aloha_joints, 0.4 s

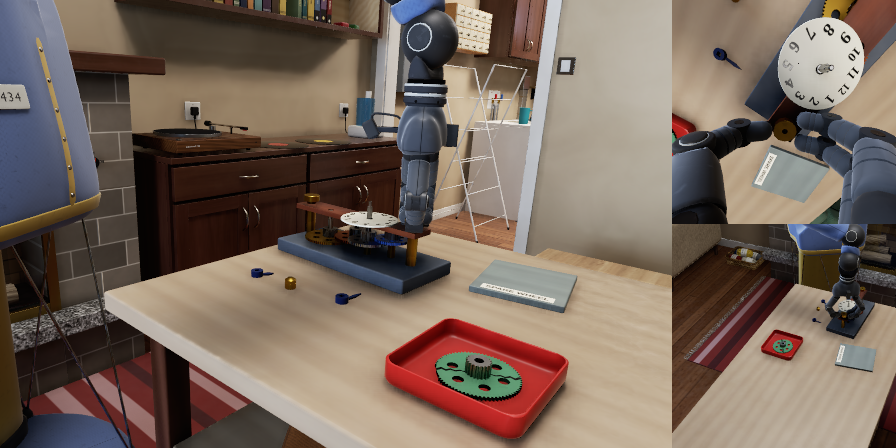R joints 116 20 -119 89 -72 24 67, 844 -81 85, 0 0 -100, 1 100 0, 27, tips 0 -25 159, 15 24 160, -15 24 160. Torso joints 511. Camera 845 -823 278, -15 95 -26, 98 17 4
[2.031, 0.353, -2.069, 1.559, -1.249, 0.424, 1.176, 0.18, 0.000, -0.025, 0.159, 0.015, 0.024, 0.160, -0.015, 0.024, 0.160, 0.511]

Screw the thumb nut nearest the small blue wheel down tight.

[2.095, 0.318, -2.187, 1.572, -1.132, 0.490, 0.426, 0.18, 0.000, -0.026, 0.159, 0.015, 0.025, 0.160, -0.015, 0.024, 0.160, 0.513]
